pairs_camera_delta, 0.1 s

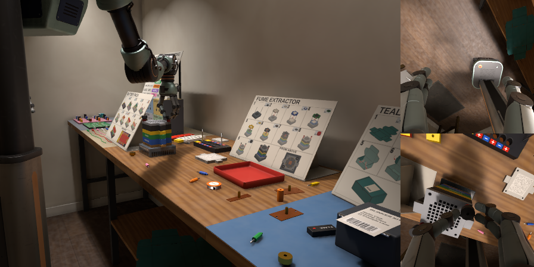R -144 -83 1409, 0 98 18, 83 10 -55, 26, tips 0 -22 145, 12 22 147, -12 21 147. L -758 -100 1281, 0 98 18, 99 2 -13, 126, tips 0 75 145, 12 -74 147, -12 -74 147. Base. Camera 350, 0 -98 -18

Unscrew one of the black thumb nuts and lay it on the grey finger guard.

R: position x=+1 y=+0 z=+0 rotation rx=+0.0 ry=+29.0 rz=+5.2 grip=-6 thumb thumb_x=+0 thumb_y=+4 thumb_z=+0 index index_x=+0 index_y=-5 index_z=+0 middle middle_x=+0 middle_y=-5 middle_z=+0 | L: position x=+0 y=+0 z=+0 rotation rx=+0.1 ry=+0.0 rz=+0.0 | base forward=+0 left=+0 turn_left=+0.0
